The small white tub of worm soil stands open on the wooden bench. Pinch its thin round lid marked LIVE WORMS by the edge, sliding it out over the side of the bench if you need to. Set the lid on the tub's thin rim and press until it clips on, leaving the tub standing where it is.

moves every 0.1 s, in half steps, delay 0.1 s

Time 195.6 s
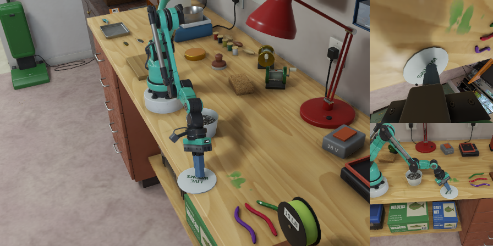C533 R497685465503587451565461435000

R508508460
R508508460
R508508460
R508508460
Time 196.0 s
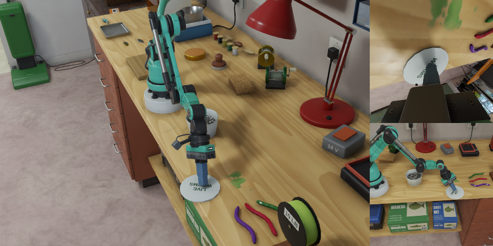C533 R499685457503587451565461435000

R509508462
R510508461
R510508460
R510508460
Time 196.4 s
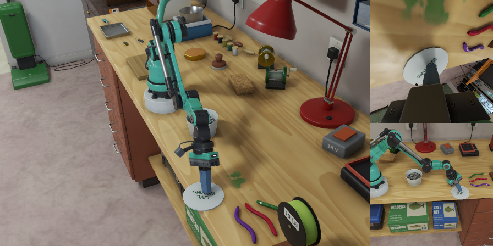C533 R501685449503587451565461435000

R510508460
R509508462
R507506465
R506506472
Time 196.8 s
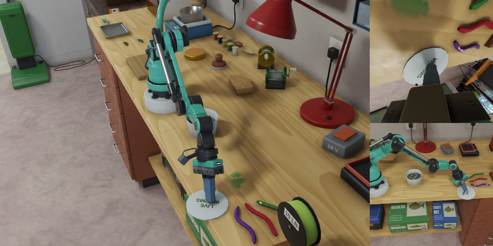C533 R503685441503587451565461435000

R503502481497500499510
R501492491497500499508
R496480500494500500527
R484472515482500498500
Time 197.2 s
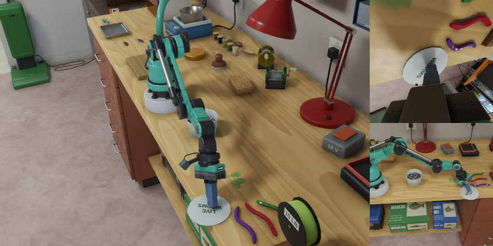C533 R504685437503586450565460435000

R471474529471500498533
R465486536465500499500
R463498536462502498533
R466508529465502499500
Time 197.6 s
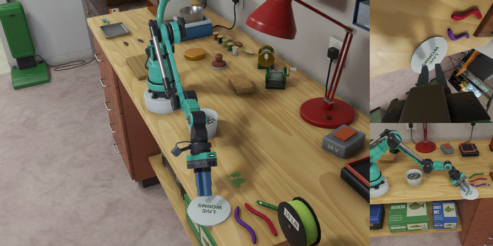C533 R499680442504575434564448444025

R471516520470500499500
R483518505480500499500
R494516491
R500512489
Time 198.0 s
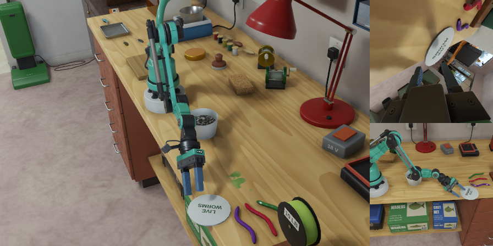C533 R493682447505559419563436457039

R500504496
hold
hold
hold
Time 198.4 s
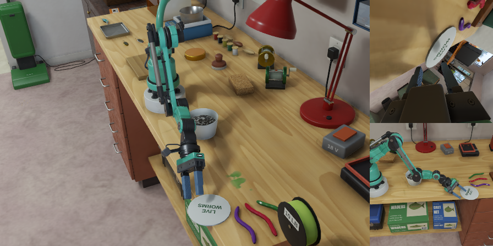C533 R493684445504559419563436457039

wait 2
R500506494
R501512487499500498500
R502514482
R502512482499500498500
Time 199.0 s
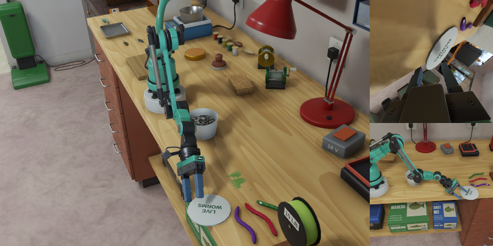C533 R493686443505558419563435457039

R500510485
R499508487498500501461
R501506491
hold
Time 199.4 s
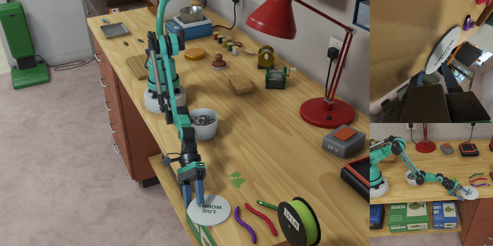C533 R493688440505558418563435457039

hold
R498502501502500499500
hold
hold
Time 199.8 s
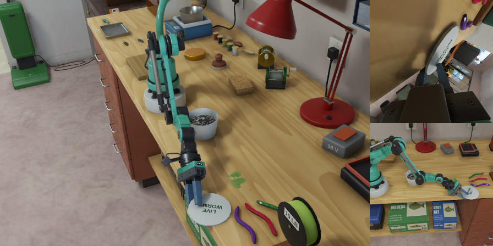C533 R493687440507556417561432459019

hold
hold
R498506501505502502500
R498502501504502500500
R497494503500504496500
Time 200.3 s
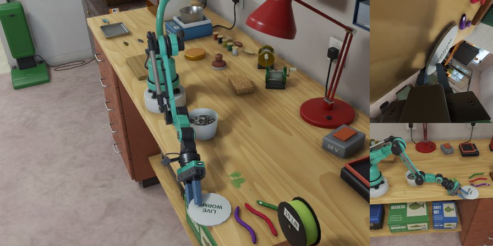C533 R493686440507555417560431460018

R498488505497508493500
R500480506493510488500
R501474504491508484500
R504472500490506485500
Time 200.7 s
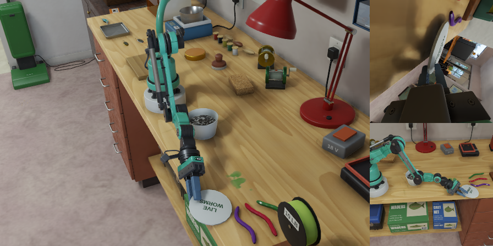C533 R494682441509548413552423462011

R506472500489506483500
R506480500491504488500
R504488499495502493510
R502494499
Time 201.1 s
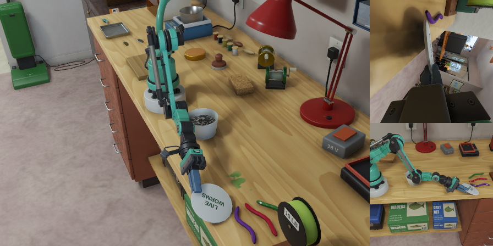C533 R495677441511538408539414469003

hold
hold
hold
R503500503502500499500
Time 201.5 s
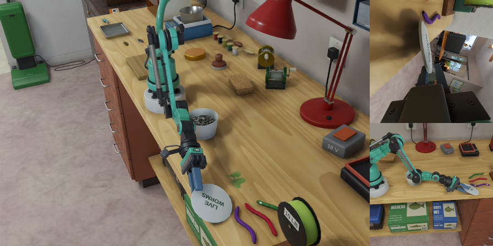C533 R495676441511538408538413469014

R507500508505498496500
R513502512511496489500
R520502518515494483500
R525500520516494481500
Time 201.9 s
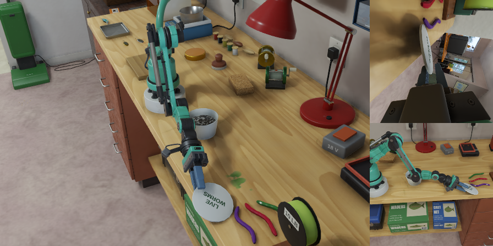C533 R498676443517543411533413464014

R528500521515494479500
R528502517515494477500
R525502514512494480500
R519500510507496484500
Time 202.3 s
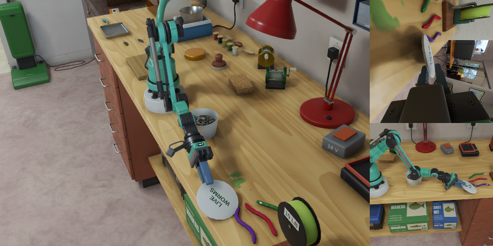C533 R503676447526549417522413456014

R513500506504498490500
hold
hold
hold
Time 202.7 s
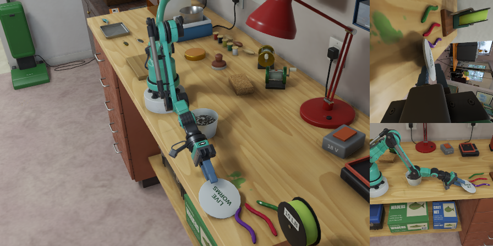C533 R506676448531549419517413454014

R500500500500500500486
hold
hold
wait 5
R506494504500502500505
